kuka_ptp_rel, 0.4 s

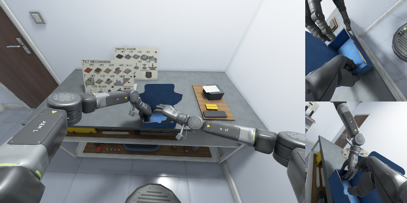R joints 59 41 -93 97 -56 -7 120, 487 -7 890, 34 50 -79, 46 65 61, 61, tips 15 9 125, 21 85 125, 4 85 125, -13 86 122, -27 88 109. L joints 75 21 -105 60 -74 46 125, 541 100 798, 6 24 -97, -10 97 23, 4, tips 16 -42 124, 21 -61 123, 4 -62 124, -12 -62 120, -27 -62 109. Torso joints 346. Base. Head 4 45. Camera 77 4 1440, 70 5 -72, 6 -100 0

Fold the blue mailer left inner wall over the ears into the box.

R: PTP_REL {A1 4.94, A2 -6.99, A3 -10.54, A4 6.29, A5 23.23, A6 -27.43, A7 -14.09}
L: PTP_REL {A1 -0.01, A2 -0.12, A3 -0.13, A4 -0.04, A5 -0.09, A6 0.04, A7 0.10}
L: GRIP(0.0)
